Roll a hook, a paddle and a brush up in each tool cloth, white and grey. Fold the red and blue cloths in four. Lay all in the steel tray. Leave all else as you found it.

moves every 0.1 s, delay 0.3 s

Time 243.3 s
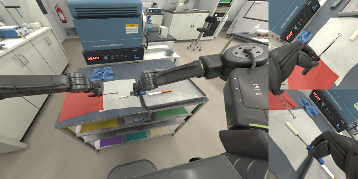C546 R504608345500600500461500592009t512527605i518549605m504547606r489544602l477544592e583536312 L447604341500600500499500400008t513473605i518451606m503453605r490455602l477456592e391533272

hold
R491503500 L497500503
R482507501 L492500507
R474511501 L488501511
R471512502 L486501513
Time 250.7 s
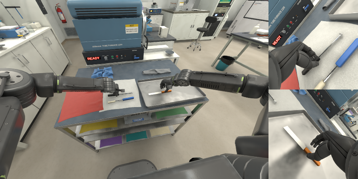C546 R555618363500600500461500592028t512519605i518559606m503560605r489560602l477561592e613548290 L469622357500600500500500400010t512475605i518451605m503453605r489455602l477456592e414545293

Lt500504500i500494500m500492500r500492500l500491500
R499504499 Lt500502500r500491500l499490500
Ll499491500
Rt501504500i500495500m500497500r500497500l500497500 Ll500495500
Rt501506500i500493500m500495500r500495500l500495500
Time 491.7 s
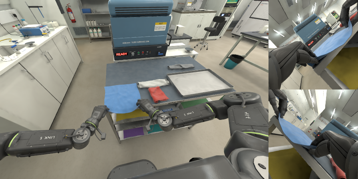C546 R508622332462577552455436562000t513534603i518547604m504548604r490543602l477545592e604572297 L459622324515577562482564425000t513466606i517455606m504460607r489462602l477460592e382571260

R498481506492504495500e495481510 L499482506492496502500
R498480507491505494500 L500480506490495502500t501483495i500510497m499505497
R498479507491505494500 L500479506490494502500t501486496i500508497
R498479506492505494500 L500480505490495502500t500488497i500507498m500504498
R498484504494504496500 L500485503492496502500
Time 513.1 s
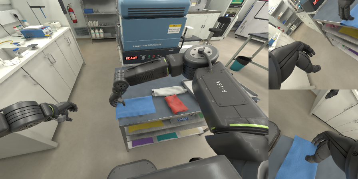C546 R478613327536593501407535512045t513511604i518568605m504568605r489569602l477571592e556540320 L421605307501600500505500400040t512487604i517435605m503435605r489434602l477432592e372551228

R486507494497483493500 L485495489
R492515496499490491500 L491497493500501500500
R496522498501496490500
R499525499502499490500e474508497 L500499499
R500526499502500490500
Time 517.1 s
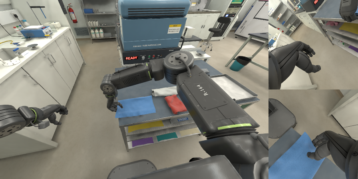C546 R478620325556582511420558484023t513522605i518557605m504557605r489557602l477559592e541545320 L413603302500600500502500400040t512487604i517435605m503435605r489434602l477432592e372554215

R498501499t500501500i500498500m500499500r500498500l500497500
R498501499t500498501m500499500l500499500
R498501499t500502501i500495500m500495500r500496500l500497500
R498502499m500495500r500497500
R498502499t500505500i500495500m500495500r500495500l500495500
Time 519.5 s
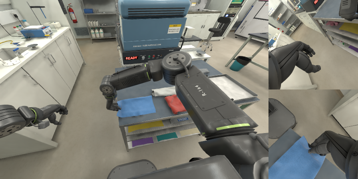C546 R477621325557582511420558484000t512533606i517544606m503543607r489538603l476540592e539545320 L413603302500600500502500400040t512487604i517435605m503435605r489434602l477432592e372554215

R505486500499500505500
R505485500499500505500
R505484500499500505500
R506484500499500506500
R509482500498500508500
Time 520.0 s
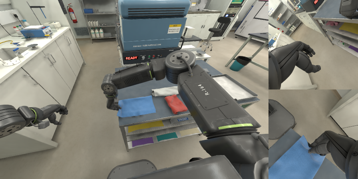C546 R477619325554584511418555484000t512533606i517544606m503543607r489538603l476540592e542544320 L413603302500600500502500400040t512487604i517435605m503435605r489434602l477432592e372554215

R513480501498500510500
R516478502498500512500e536492499
R517477503498500512500
R517477503497500513500
R518477503497500513500
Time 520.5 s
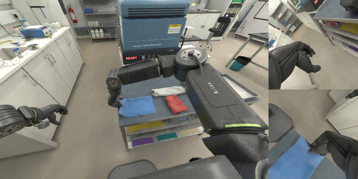C546 R479613325547588509414548483000t512533606i517544606m503543606r489538603l476540592e550542321 L413603302500600500502500400040t512487604i517435605m503435605r489434602l477432592e372554215

R520480503497500513500
R522484503497500514500
R523487503497500515500
R524489504497500515500
R525488505497500515500
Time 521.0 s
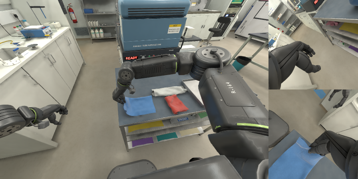C546 R486604327530595506407530481000t512533606i517544606m503543606r489538603l476540592e564540319 L413603302500600500502500400040t512487604i517435605m503435605r489434602l477432592e372554214

R525489504497500515500
R526492504497500514500
R526495504497500514500
R527498505497500513500
R527499505497500513500e531514482
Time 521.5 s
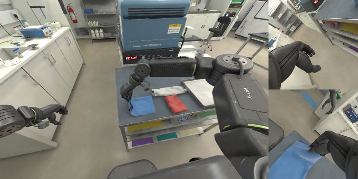C546 R494600328510599502403510480000t512533606i517544606m503543606r489538603l476540592e581545315 L412603302500600500502500400040t512487604i517435605m503435605r489434602l477432592e372554214

R527500505497500513500
R526501504497500513500
R526504504498500512500
R525507504498500511500
R525510504498500511500
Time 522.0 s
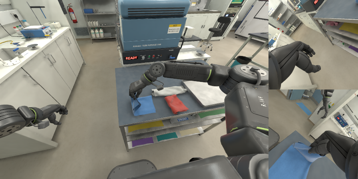C546 R502599330494600499402494480000t512533606i517543606m503543606r489538603l476540592e595551308 L412603302500600500502500400040t512487604i517435605m503435605r489434602l477432592e372554214

R524511504498500511500
R524512504498500511500
R524513504498500510500
R522514504498500510500
R520516503498500509500
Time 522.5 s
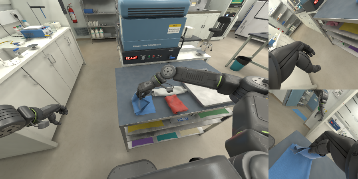C546 R511602332479598496404478480000t512533606i517543606m503543606r489538603l476540592e604557301 L412603302500600500502500400040t512487604i517435605m503435605r489434602l477432592e372554215

R518517503498500508500
R517519502498500508500
R517519502498500507500
R516518502499501507500
R512513502
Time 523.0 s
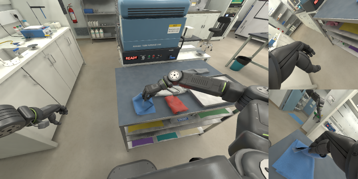C546 R518607333466594493408466481000t512533606i517543606m503543606r489538603l476540592e609562295 L412603302500600500502500400040t512487604i517435605m503435605r489434602l477432592e372554215

R508507501500500503500
hold
hold
R500500499
hold
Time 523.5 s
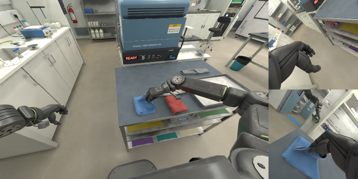C546 R523613334459591492411458482000t512533606i517543606m503543606r489538603l476540592e610566292 L412603302500600500502500400040t512487604i517435605m503435605r489434602l477432592e372554215

hold
hold
hold
R499499499
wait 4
R502503499500500501500
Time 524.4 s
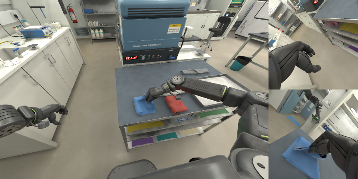C546 R523614334459591492411458482000t512533606i517543606m503543606r489538603l476540592e610566292 L412603302500600500502500400040t512487604i517435605m503435605r489434602l477432592e372554215

R504507500499500502500e500500500
R506510500499500503500
R507511501499500503500
R507512501500500503500
R507511501500500503500
R505509500
hold
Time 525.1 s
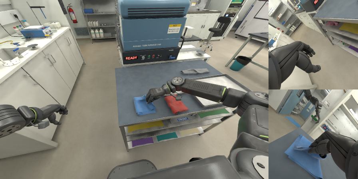C546 R524615334457590491412456482000t512533606i517543606m503543606r489538603l476540592e610567292 L412603302500600500502500400040t512487604i517435605m503435605r489434602l477432592e372554215

hold
R501500499
hold
hold
hold
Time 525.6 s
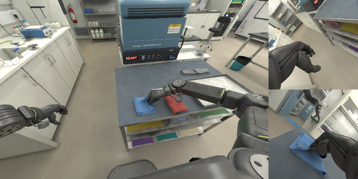C546 R526619335454588491413453482000t512533606i517543606m503543606r489538603l476540592e610568292 L412603302500600500502500400040t512487604i517435605m503435605r489434602l477432592e372554215

R500501499500500498500
R500502499501500496500
R500502499501500494500t501515496i500493498m501497498r500502500l500503500
R500501499502501492500t501509497i500496498m501498498r500503500
R501500499502501491500t500499498i500506500m500505498r500508500l500509500
R501500500502501491500t500503498i500501500m500499499r500503500l500503500
R501499499502500491500t501500497i500507500m500504499r500506500l501505500
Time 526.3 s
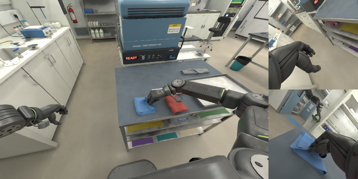C546 R526620335458590491412457482000t512533606i518544606m503543606r489539603l477541592e610568292 L412603302500600500502500400040t512487604i517435605m503435605r489434602l477432592e372554215

R501499500502500490500t501502498i500503499m500501500r500502500l500502500
R501499499502500490500t501496498i500511498m500507500r500507500l500505499
R502499500502500490500t500497500i500504499m500503500r500504500l500504500
R504499500502500489500t500492501i500506500m500507500r500508500l500506500
R508500501503500487500r500505500l500506500
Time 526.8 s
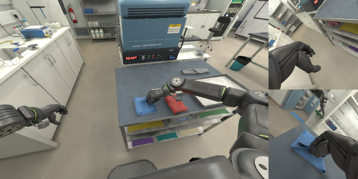C546 R527620335469595494407468482002t513533604i518547605m503547605r489546602l477548592e610566293 L412603302500600500502500400040t512487604i517435605m503435605r489434602l477432592e372554215

R510500501503500486500t500490501i500507501m500509501r500509500l500508500
R512499501503500486500t500497500i500502500m500503500r500503500l500504500
R515499502502500488500t500495500i500505500m500505500r500505500l500506500
R517499503502500491500t500498500i500502500m500501500r500501500l500503500
R519498503501500493500t500496500i500503500m500503500r500503500l500504500
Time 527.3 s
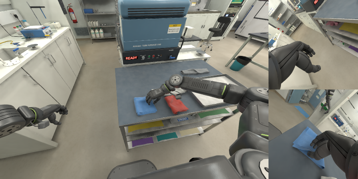C546 R530620335484599497403484481022t513522604i518557605m503557605r489557602l477558592e610563294 L412603302500600500502500400040t512487604i517435605m503435605r489434602l477432592e372554215

R518497503501500494500i500502500m500502500
R512489501501500494500t500496500i500504500m500504500r500504500l500504500e502490499
R503481500502500492500t500498500i500502500r500502500l500502500
R496474498502500491500t500495500i500504500m500505500r500505500l500505500
R492471498502500491500
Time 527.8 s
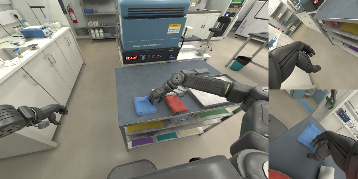C546 R536620337496600499402496481030t512518604i518560605m503560605r489561603l477563592e611560293 L412603302500600500502500400040t512487604i517435605m503435605r489434602l477432592e372554215

R494478498i500503500m500502500
R496486498501500496500
R499494499
hold
hold
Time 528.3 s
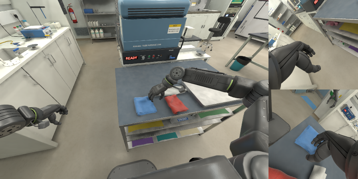C546 R536612337506600501402506481040t512513604i518565605m503566605r489566603l477568592e610556295 L412603302500600500502500400040t512487604i517435605m503435605r489434602l477432592e372554215

hold
R487500497500500498500t500501500i500499500r500499500l500499500
R473500495501500495500
R462501494502500493500m500499500
R457501493502500492500m500499500r500499500l500499500e470492529
R455501493502500491500t500505500i500498500m500499500e465492530
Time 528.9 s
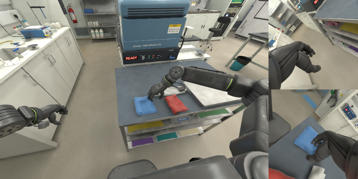C546 R535611337507600501402507481040t512513604i518565605m503566605r489566602l477568592e609555295 L412603302500600500502500400040t512487604i517435605m503435605r489434602l477432592e372554215

R455501493502500491500t500501500i500499500m500499500r500499500l500499500e462492530
R455501493502500491500t500504500i500498500m500498500e460493529
R457502493502500492500t500499500i500499500m500499500
R464505494502500493500i500501500
R472509494502500494500i500501500
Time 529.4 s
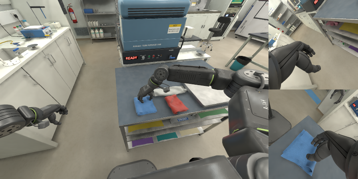C546 R518611334519598503404520481035t512516604i518564605m503564605r489565603l477566592e598553306 L412603302500600500502500400040t512487604i517435605m503435605r489434602l477432592e372554215

R479512495502500495500
R483514495501500496500
R489513497501500497500
R494512498
R498511499
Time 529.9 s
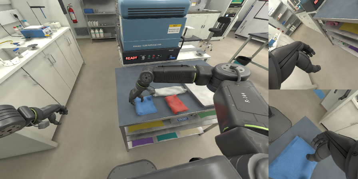C546 R506614333528596506406529482036t512515604i518564605m503563605r489565603l477566592e585552314 L412603302500600500502500400040t512487604i517435605m503435605r489434602l477432592e372554214

R500510499
R501510499
R501509499
R501507499
hold
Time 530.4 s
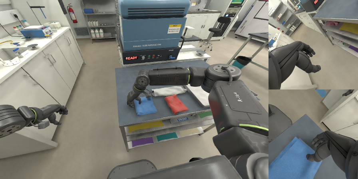C546 R504619332530595506407531482036t512515604i518564605m503563605r489565603l477566592e581554316 L412603302500600500502500400040t512487604i517435605m503435605r489434602l477432592e372554214

hold
hold
hold
hold
hold
hold
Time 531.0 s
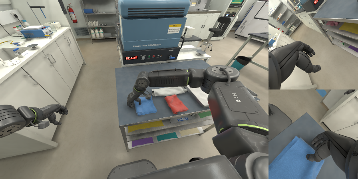C546 R504621332530595506407531482036t512515604i518564605m503563605r489565603l477566592e581555316 L412603302500600500502500400040t512487604i517435605m503435605r489434602l477432592e372554214

hold
R503500500500500499500t500502500i500499500m500499500r500498500l500498500
R504500500500500498500t501507499i500497499m500498499r500496500l500496500
R505500500500500497500t501500500i500499500m500499500
R505500500501500497500t500503500i500498500m500499500r500496500l500496500
R505500500501500497500t500500501i500499501m500499501l500498500
R505500500501500497500t500504500i500496500m500495500r500497500l500497500
R505500500501500497500t499500500i500499500m500499500
R504500500501500497500t500505499i500497499m500498499r500496500l500496500
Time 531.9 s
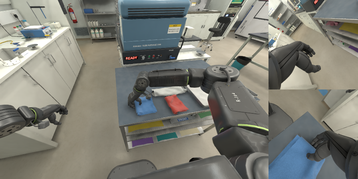C546 R505621332533594506408534482030t513519604i518562605m503562605r489560603l476561592e581555316 L412603302500600500502500400040t512487604i517435605m503435605r489434602l477432592e372554214

R503500500501500497500t500510498i500495499m500498499l500496500
R503500500501500497500t501508498i500496499
R503500500501500497500t501509498i500495500m500497500r500498500
R503500500500500497500i500496500l501499500
R503500500500500497500t500505499m500498500r500498500l501498500
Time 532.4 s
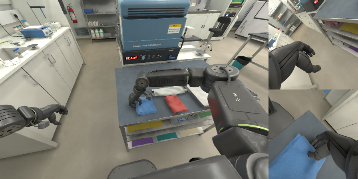C546 R506621333537593507409537482018t513526603i518557604m503558604r489555603l476557592e580554316 L412603302500600500502500400040t512487604i517435605m503435605r489434602l477432592e372554214

R503500499500500497500t500504499i500497499m500497499r500497500l500497500
R503501499501500497500i500497499
R503501499t500503500m500497500r500498500l500498500e498495502
R503501500501500498500r500498500
R503500500500500498500i500498500l500499500
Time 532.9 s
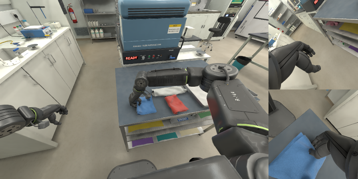C546 R507621333540591508410541482008t514533602i518552604m503555604r489553603l477554592e579554316 L412603302500600500502500400040t512487604i517435605m503435605r489434602l477432592e372554214

Rt500503499i500497500m500498500r500498500l500498500
R502499500500500499500r500498500l500498500
Rt500504499i500497499m500498500l500498500
Ri500497499r500498500
R501500499m500498500l500499500
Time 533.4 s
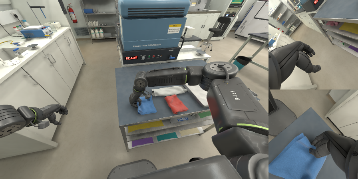C546 R508622333543590508412544482003t514535602i518550604m503551604r489549603l477551592e578552317 L412603302500600500502500400040t512487604i517435605m503435605r489434602l477432592e372554214

Ri499496499l500499500
R501499499r500499499l500499500
Rt500504498m500498499l500499500
Rt500505498i500496499r500499500l500499500
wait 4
R502496499500500501500
R503491499
R504488500500500502500
R505486500500500502500
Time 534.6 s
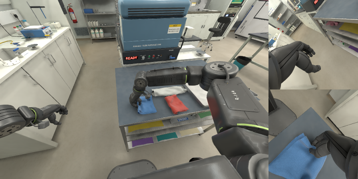C546 R508621333543590508412544483001t513535602i517549604m503550604r489546602l477548592e578552317 L412603302500600500502500400040t512487604i517435605m503435605r489434602l477432592e372554214

R505486501500500502500
R505485500499500502500
R507484501499500503500
R509482501499500504500
R511480501499500505500
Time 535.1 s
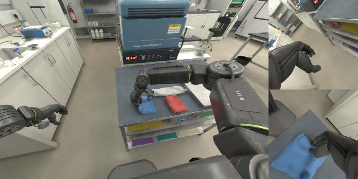C546 R509617333541591508411542482001t513536602i517549604m503549604r489546602l477548592e581551316 L412603302500600500502500400040t512487604i517435605m503435605r489434602l477432592e372554214

R512480501499500505500
R513480501499500505500
R513479502499500506500
R514480502499500506500
R515480502499500506500
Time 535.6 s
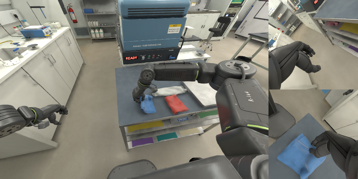C546 R513610334536593507409537482001t513536602i517549604m503549604r489546602l477548592e586549313 L412603302500600500502500400040t512487604i517435605m503435605r489434602l477432592e372554214

R516481503499500505500
R517481503499500505500
R517481503499500505500
R518480502499500505500
R516481502499500505500
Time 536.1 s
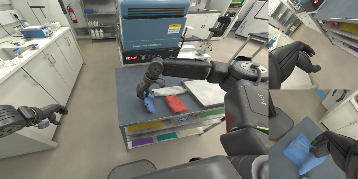C546 R518603335529596506406529481001t513536602i517549604m503549604r489546602l477548592e593548309 L412603302500600500502500400040t512487604i517435605m503435605r489434602l477432592e372554214

R515481502499500505500e512494490
R514481502499500504500
R513481502499500504500
R513481502499500504500
R512482501499500504500
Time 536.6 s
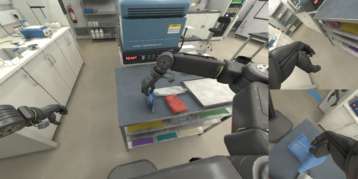C546 R523596336522597505404523481001t513536602i517549604m503549604r489546602l477548592e599547305 L412603302500600500502500400040t512487604i517435605m503435605r489434602l477432592e372554215

R510487501499500503500
hold
hold
hold
hold
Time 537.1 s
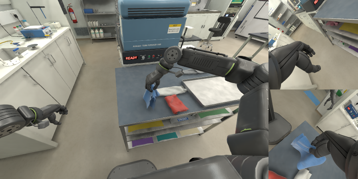C546 R527590337517598504403518481001t513536602i517549604m503549604r489546602l477548592e603545301 L412603302500600500502500400040t512487604i517435605m503435605r489434602l477432592e372554215

hold
hold
hold
hold
hold
